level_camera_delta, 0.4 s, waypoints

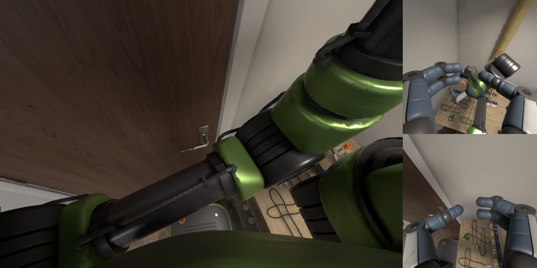R 363 142 235, -33 47 82, 93 0 38, 21, tips 0 -19 130, 12 19 130, -12 18 130. L 343 -42 149, 82 35 45, 49 -3 -87, 27, tips 0 23 129, 12 -22 131, -12 -22 130. Base. Camera 1608, 0 86 51, 100 0 0

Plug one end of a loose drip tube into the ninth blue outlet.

R500500500500500501499t500500500i500500500m500500500 L501500500501500500499t500501500i500499500m500499500 B508498522
